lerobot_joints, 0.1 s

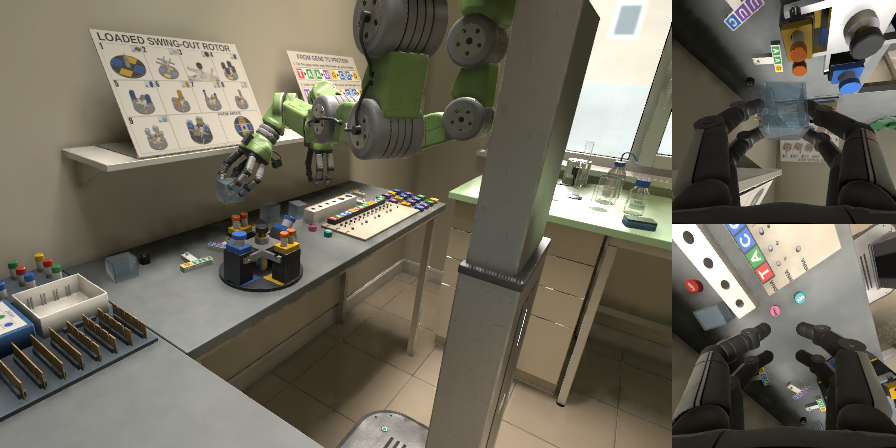R joints 2 -3 57 58 60 -147 -92, 522 -207 186, -2 1 -100, -86 50 2, 28, tips 19 -22 146, 18 22 147, -18 22 147, -18 -21 147. L joints -28 2 74 18 6 -127 54, 552 125 218, 16 62 -77, -97 24 -1, 40, tips 18 28 146, 18 -28 146, -18 -28 146, -18 28 146. Torso joints 812. Base. Camera -255 838 527, 52 -78 -35, -82 -58 7
{"right_j1.pos": 1.5, "right_j2.pos": -3.5, "right_j3.pos": 57.0, "right_j4.pos": 58.1, "right_j5.pos": 60.3, "right_j6.pos": -147.2, "right_j7.pos": -91.6, "right_grip.pos": 22, "right_thumb_x.pos": 18.9, "right_thumb_y.pos": -21.8, "right_thumb_z.pos": 146.2, "right_index_x.pos": 18.4, "right_index_y.pos": 21.8, "right_index_z.pos": 146.7, "right_middle_x.pos": -18.4, "right_middle_y.pos": 21.7, "right_middle_z.pos": 146.7, "right_ring_x.pos": -18.4, "right_ring_y.pos": -21.4, "right_ring_z.pos": 146.7, "left_j1.pos": -27.9, "left_j2.pos": 2.4, "left_j3.pos": 73.6, "left_j4.pos": 18.3, "left_j5.pos": 5.7, "left_j6.pos": -127.4, "left_j7.pos": 53.8, "left_grip.pos": 32, "left_thumb_x.pos": 18.3, "left_thumb_y.pos": 27.7, "left_thumb_z.pos": 145.9, "left_index_x.pos": 18.4, "left_index_y.pos": -28.4, "left_index_z.pos": 145.8, "left_middle_x.pos": -18.4, "left_middle_y.pos": -28.2, "left_middle_z.pos": 146.0, "left_ring_x.pos": -18.4, "left_ring_y.pos": 27.9, "left_ring_z.pos": 145.7, "t1.pos": 812.5, "forward.pos": 0.0, "left.pos": 0.0, "turn_left.pos": 0.0}

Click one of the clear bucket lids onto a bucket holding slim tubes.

{"right_j1.pos": 1.6, "right_j2.pos": -3.4, "right_j3.pos": 56.9, "right_j4.pos": 58.1, "right_j5.pos": 60.3, "right_j6.pos": -147.2, "right_j7.pos": -91.6, "right_grip.pos": 22, "right_thumb_x.pos": 18.9, "right_thumb_y.pos": -21.9, "right_thumb_z.pos": 146.2, "right_index_x.pos": 18.4, "right_index_y.pos": 21.3, "right_index_z.pos": 146.6, "right_middle_x.pos": -18.4, "right_middle_y.pos": 21.4, "right_middle_z.pos": 146.8, "right_ring_x.pos": -18.4, "right_ring_y.pos": -21.5, "right_ring_z.pos": 146.9, "left_j1.pos": -28.7, "left_j2.pos": 11.1, "left_j3.pos": 69.0, "left_j4.pos": 9.6, "left_j5.pos": 12.4, "left_j6.pos": -133.9, "left_j7.pos": 69.8, "left_grip.pos": 20, "left_thumb_x.pos": 18.3, "left_thumb_y.pos": -0.3, "left_thumb_z.pos": 135.2, "left_index_x.pos": 18.4, "left_index_y.pos": 10.9, "left_index_z.pos": 128.9, "left_middle_x.pos": -18.4, "left_middle_y.pos": 11.0, "left_middle_z.pos": 128.2, "left_ring_x.pos": -18.4, "left_ring_y.pos": -10.1, "left_ring_z.pos": 128.9, "t1.pos": 812.5, "forward.pos": 0.0, "left.pos": -0.1, "turn_left.pos": 0.0}
